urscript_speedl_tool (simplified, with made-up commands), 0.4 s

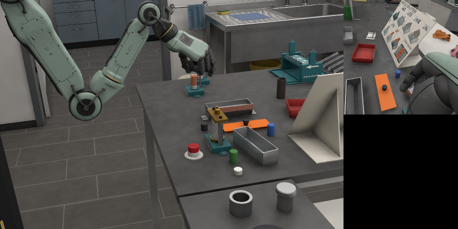R 71 419 1290, 15 91 40, 89 5 -45, 38, tips 20 17 149, 20 95 150, 8 52 90, -14 49 80. Base. Camera 647, -2 41 91, 100 5 0

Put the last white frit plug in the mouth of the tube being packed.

speedl(in_tool([-0.186, 0.147, -0.027, -0.24, 0.22, 0.27]), a=5)
rq_move(171)
set_thumb([0.000, 0.000, 0.000])
set_index([0.000, 0.000, 0.000])
set_middle([0.000, 0.000, 0.000])
set_ring([0.000, 0.000, 0.000])
set_base([0.000, 0.000, 0.000])
